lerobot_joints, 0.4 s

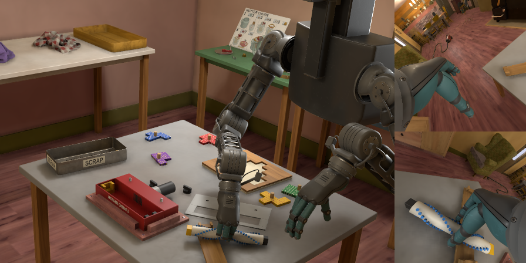R joints 31 4 -57 87 23 -68 2, 472 113 34, 0 -11 -99, 58 81 -9, 39, tips 15 -9 124, 17 47 124, 6 44 75, -10 40 66. L joints 7 43 16 122 45 -94 11, 479 417 263, 0 0 -100, -100 0 0, 96, tips 15 12 123, 21 -106 124, 4 -106 125, -13 -107 122. Torso joints 478. Base. Camera 1324 1178 947, -51 -76 -39, -84 54 6
{"right_j1.pos": 31.1, "right_j2.pos": 4.4, "right_j3.pos": -56.9, "right_j4.pos": 86.8, "right_j5.pos": 23.5, "right_j6.pos": -68.5, "right_j7.pos": 2.4, "right_grip.pos": 41, "right_thumb_x.pos": 14.7, "right_thumb_y.pos": -9.0, "right_thumb_z.pos": 123.7, "right_index_x.pos": 17.4, "right_index_y.pos": 46.9, "right_index_z.pos": 124.2, "right_middle_x.pos": 6.2, "right_middle_y.pos": 43.6, "right_middle_z.pos": 74.5, "right_ring_x.pos": -10.2, "right_ring_y.pos": 40.1, "right_ring_z.pos": 66.1, "left_j1.pos": 7.0, "left_j2.pos": 43.0, "left_j3.pos": 16.5, "left_j4.pos": 122.0, "left_j5.pos": 45.2, "left_j6.pos": -94.1, "left_j7.pos": 10.7, "left_grip.pos": 100, "left_thumb_x.pos": 15.0, "left_thumb_y.pos": 12.0, "left_thumb_z.pos": 123.1, "left_index_x.pos": 21.1, "left_index_y.pos": -105.7, "left_index_z.pos": 124.2, "left_middle_x.pos": 4.0, "left_middle_y.pos": -106.2, "left_middle_z.pos": 125.3, "left_ring_x.pos": -12.5, "left_ring_y.pos": -106.9, "left_ring_z.pos": 121.5, "t1.pos": 477.7, "forward.pos": 0.0, "left.pos": 0.0, "turn_left.pos": 0.0}

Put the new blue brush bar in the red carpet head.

{"right_j1.pos": 30.6, "right_j2.pos": 4.6, "right_j3.pos": -57.0, "right_j4.pos": 86.3, "right_j5.pos": 23.4, "right_j6.pos": -67.4, "right_j7.pos": 2.1, "right_grip.pos": 41, "right_thumb_x.pos": 14.6, "right_thumb_y.pos": -9.1, "right_thumb_z.pos": 123.6, "right_index_x.pos": 17.3, "right_index_y.pos": 47.1, "right_index_z.pos": 124.6, "right_middle_x.pos": 6.1, "right_middle_y.pos": 43.3, "right_middle_z.pos": 74.6, "right_ring_x.pos": -10.2, "right_ring_y.pos": 40.1, "right_ring_z.pos": 66.0, "left_j1.pos": 7.0, "left_j2.pos": 43.0, "left_j3.pos": 16.5, "left_j4.pos": 122.0, "left_j5.pos": 45.2, "left_j6.pos": -94.1, "left_j7.pos": 10.7, "left_grip.pos": 100, "left_thumb_x.pos": 15.0, "left_thumb_y.pos": 12.0, "left_thumb_z.pos": 123.1, "left_index_x.pos": 21.1, "left_index_y.pos": -105.7, "left_index_z.pos": 124.2, "left_middle_x.pos": 4.0, "left_middle_y.pos": -106.2, "left_middle_z.pos": 125.3, "left_ring_x.pos": -12.5, "left_ring_y.pos": -106.9, "left_ring_z.pos": 121.5, "t1.pos": 477.8, "forward.pos": 0.0, "left.pos": 0.0, "turn_left.pos": 0.0}
